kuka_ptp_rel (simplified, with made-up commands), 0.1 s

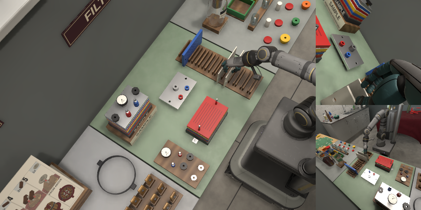R joints 22 -15 10 131 42 32 -63, 430 -10 932, 12 -3 -99, 94 33 10, 16, tips 13 25 104, 18 54 106, 4 54 106. Torso joints 430. Base. Camera 220 682 2215, 28 -28 -92, -83 -56 -8

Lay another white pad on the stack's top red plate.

PTP_REL {A1 0.80, A2 2.15, A3 -1.13, A4 -1.65, A5 1.22, A6 0.00, A7 1.49}
GRIP(15.7)
